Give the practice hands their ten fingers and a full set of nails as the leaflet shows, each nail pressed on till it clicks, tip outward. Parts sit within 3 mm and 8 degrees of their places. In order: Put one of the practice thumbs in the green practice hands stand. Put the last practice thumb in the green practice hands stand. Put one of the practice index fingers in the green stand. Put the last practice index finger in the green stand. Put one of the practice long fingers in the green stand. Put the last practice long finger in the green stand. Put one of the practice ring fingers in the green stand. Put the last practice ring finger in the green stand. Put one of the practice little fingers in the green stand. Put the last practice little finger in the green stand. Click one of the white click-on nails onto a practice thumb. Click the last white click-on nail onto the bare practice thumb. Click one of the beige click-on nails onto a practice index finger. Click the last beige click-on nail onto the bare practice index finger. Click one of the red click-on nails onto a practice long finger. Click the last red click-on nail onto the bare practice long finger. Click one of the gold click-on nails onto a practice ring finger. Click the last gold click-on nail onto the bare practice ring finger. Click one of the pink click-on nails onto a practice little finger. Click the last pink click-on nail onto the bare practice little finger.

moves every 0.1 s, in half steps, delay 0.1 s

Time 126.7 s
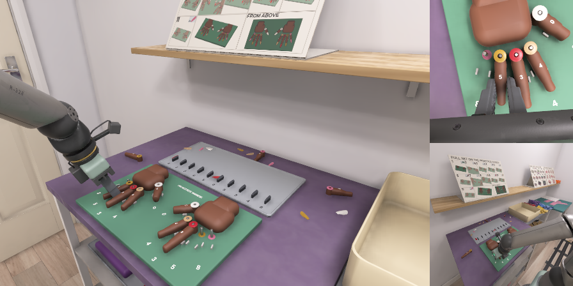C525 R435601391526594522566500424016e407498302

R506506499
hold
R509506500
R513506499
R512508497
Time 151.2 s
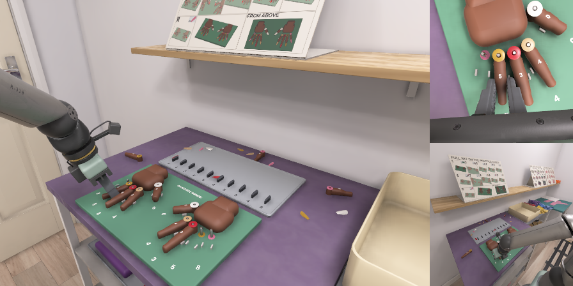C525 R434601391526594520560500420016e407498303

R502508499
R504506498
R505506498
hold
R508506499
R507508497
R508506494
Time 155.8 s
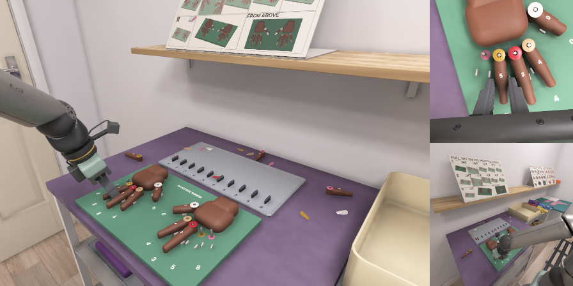C525 R434599390528594519560499420020e407498302

R492468554504534514500
R497486609505564526507
R499498628504574529500
R494500623503574527500
R495502621500572524500
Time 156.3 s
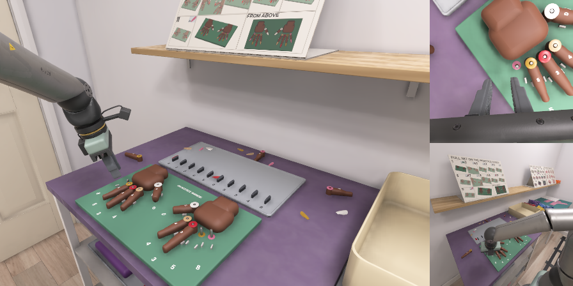C525 R432595416516598510509509401027e415502327

R496502618499572522500
R494502617498570521500
R494502608495566518500
R496508583494550511500
R499514551499532507500
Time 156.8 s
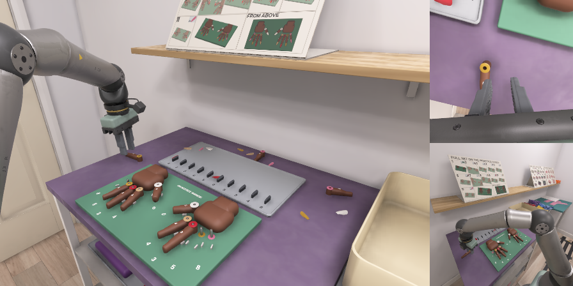C525 R430595444502600500452501412027e421517357

R498510525502516504500
R501502508500504500500
hold
hold
R499516498
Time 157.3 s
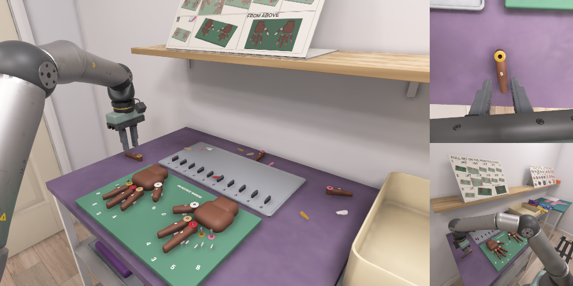C525 R430597448500600500443500418027e421520361

R499532498
R499534498
R499526498
R500516500
R500506500503498501473
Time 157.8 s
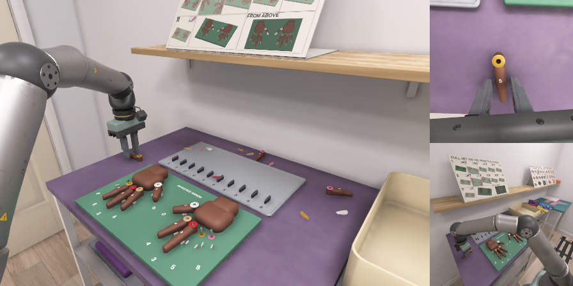C525 R430604448500600500443500418027e421521362

R500500500
R500498500500500500500
hold
R500496500
R502472499
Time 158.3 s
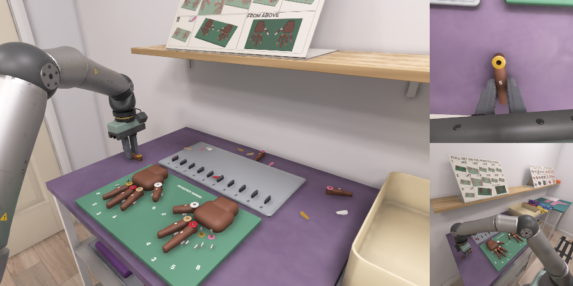C525 R430604448500600500443500418016e421521361

R503446497
R509434485500494500500
R517438466500484500500
R535460432500468500500
R550484403498456501500
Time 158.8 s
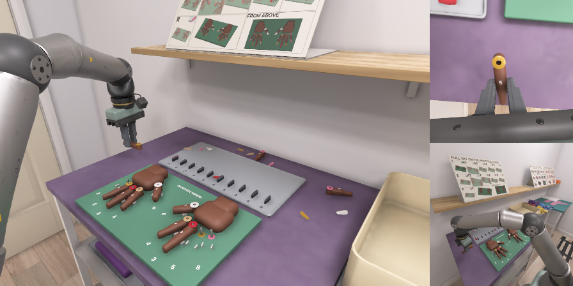C525 R433590442500600501451501413016e422513351

R560494390498450501500
R562498384500448500500
R561500382500448500500
R560500385497446499500
R560498385497446499500
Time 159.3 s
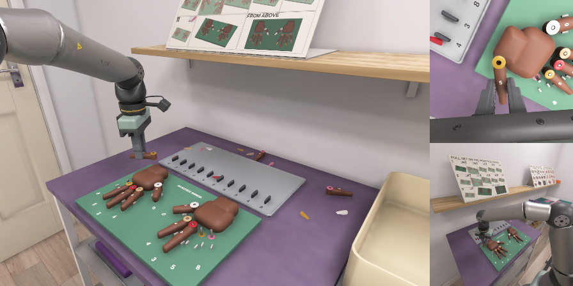C525 R451589408500600501503501400016e422503327

R562498384498448501500
R562500384498448501500
R563500386498446501500
R562500384500446500500
R562500384499448498500
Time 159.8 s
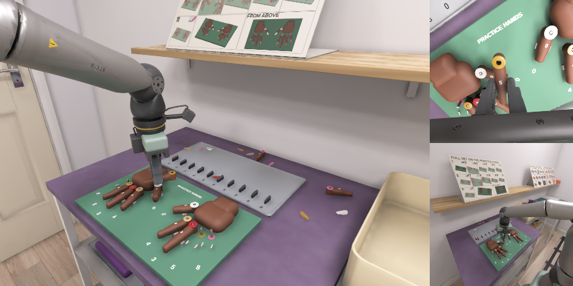C525 R467589379499600501547501412016e416499310

R562498384497448499500
R562500389498448501500
R553506404500456500500
R541512425499464498500
R524526456497478499500
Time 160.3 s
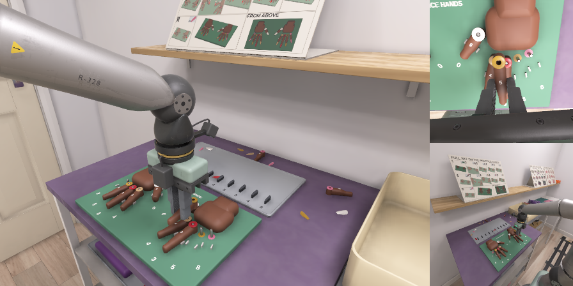C525 R484590348500600501583501444016e413498303

R511534482497490499500
R504524494
hold
hold
hold
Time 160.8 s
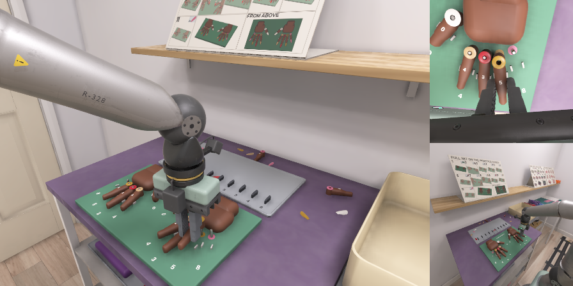C525 R485595346500600499585500448016e415498304

R500500500
R500504500
R500506500
R500506500
R501506502
hold
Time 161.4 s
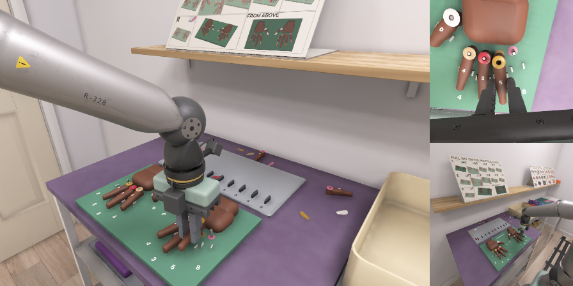C525 R485596346500600499585500448016e415498305

R501502502
R500502500
R500506500
R500508500
R500510500
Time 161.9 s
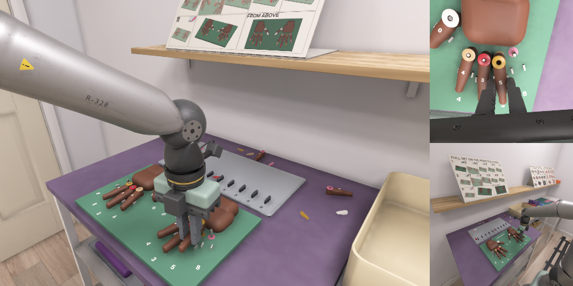C525 R485598346500600499585500448016e416498305

R500510500
R500510500
R500510500
R500510500
R498510501501504502500
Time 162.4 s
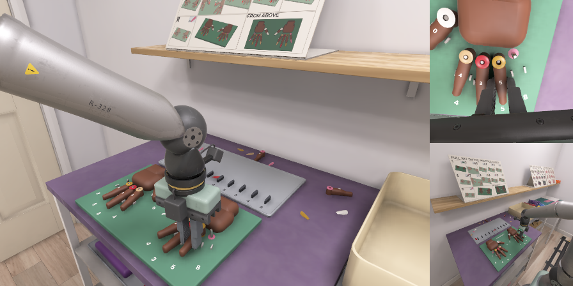C525 R485600346500600500585500448016e417499306

R498504501
hold
hold
hold
R500500500500502500514
R500500500500502500504
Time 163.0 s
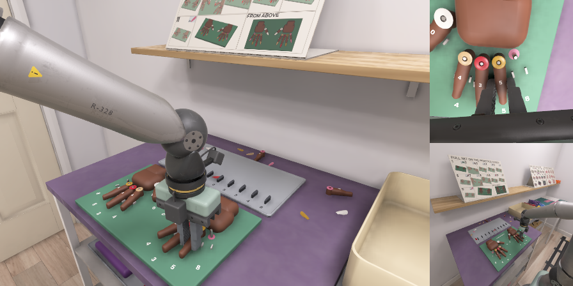C525 R485601346499600500584501446017e417499306

hold
hold
R500488500
R498464501
R521454512501508497500
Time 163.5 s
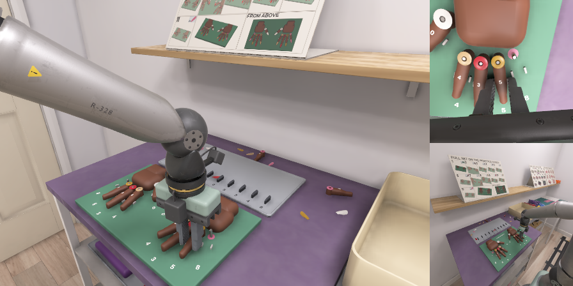C525 R485599346499600500584501446020e416498305

R562464529499524494500
R594480543498536490504
R607492548500542489500
R611498551500544489500
R612502553501544487500
